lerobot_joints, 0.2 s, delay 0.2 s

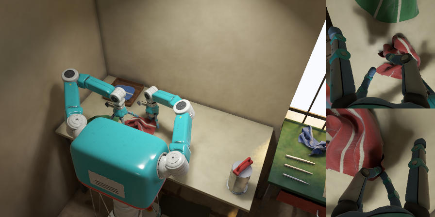R joints 104 10 -94 62 -73 74 -70, 480 63 48, 0 -1 -100, 77 -64 1, 0, tips 0 -7 124, 85 0 118, 0 5 124, -85 0 117. L joints 91 65 -75 137 -82 83 136, 320 187 119, 0 0 -100, 71 70 0, 34, tips 0 24 123, 92 0 113, 0 -23 123, -96 0 109. Torso joints 332. Base. Camera -684 -557 1460, 64 30 -71, 43 -90 0
{"right_j1.pos": 104.0, "right_j2.pos": 9.6, "right_j3.pos": -94.2, "right_j4.pos": 62.4, "right_j5.pos": -73.5, "right_j6.pos": 74.0, "right_j7.pos": -70.2, "right_grip.pos": 0, "right_thumb_x.pos": 0.0, "right_thumb_y.pos": -7.0, "right_thumb_z.pos": 123.5, "right_index_x.pos": 85.0, "right_index_y.pos": 0.0, "right_index_z.pos": 117.5, "right_middle_x.pos": 0.0, "right_middle_y.pos": 5.4, "right_middle_z.pos": 123.8, "right_ring_x.pos": -85.1, "right_ring_y.pos": 0.0, "right_ring_z.pos": 117.4, "left_j1.pos": 91.3, "left_j2.pos": 64.7, "left_j3.pos": -74.9, "left_j4.pos": 136.7, "left_j5.pos": -82.3, "left_j6.pos": 83.1, "left_j7.pos": 135.7, "left_grip.pos": 27, "left_thumb_x.pos": 0.0, "left_thumb_y.pos": 23.6, "left_thumb_z.pos": 123.0, "left_index_x.pos": 91.6, "left_index_y.pos": 0.0, "left_index_z.pos": 112.5, "left_middle_x.pos": 0.0, "left_middle_y.pos": -23.4, "left_middle_z.pos": 122.8, "left_ring_x.pos": -95.7, "left_ring_y.pos": 0.0, "left_ring_z.pos": 108.8, "t1.pos": 332.5, "forward.pos": 0.0, "left.pos": 0.0, "turn_left.pos": 0.0}

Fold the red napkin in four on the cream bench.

{"right_j1.pos": 103.8, "right_j2.pos": 10.1, "right_j3.pos": -94.1, "right_j4.pos": 58.5, "right_j5.pos": -72.3, "right_j6.pos": 75.3, "right_j7.pos": -68.4, "right_grip.pos": 0, "right_thumb_x.pos": 0.0, "right_thumb_y.pos": 16.7, "right_thumb_z.pos": 106.9, "right_index_x.pos": 85.0, "right_index_y.pos": 0.0, "right_index_z.pos": 117.7, "right_middle_x.pos": 0.0, "right_middle_y.pos": -26.9, "right_middle_z.pos": 96.3, "right_ring_x.pos": -85.8, "right_ring_y.pos": 0.0, "right_ring_z.pos": 117.3, "left_j1.pos": 91.3, "left_j2.pos": 56.0, "left_j3.pos": -76.0, "left_j4.pos": 134.0, "left_j5.pos": -85.2, "left_j6.pos": 83.1, "left_j7.pos": 141.5, "left_grip.pos": 27, "left_thumb_x.pos": 0.0, "left_thumb_y.pos": 23.4, "left_thumb_z.pos": 123.0, "left_index_x.pos": 96.0, "left_index_y.pos": 0.0, "left_index_z.pos": 108.2, "left_middle_x.pos": 0.0, "left_middle_y.pos": -23.6, "left_middle_z.pos": 122.9, "left_ring_x.pos": -96.6, "left_ring_y.pos": 0.0, "left_ring_z.pos": 109.0, "t1.pos": 334.4, "forward.pos": 0.0, "left.pos": 0.0, "turn_left.pos": 0.0}
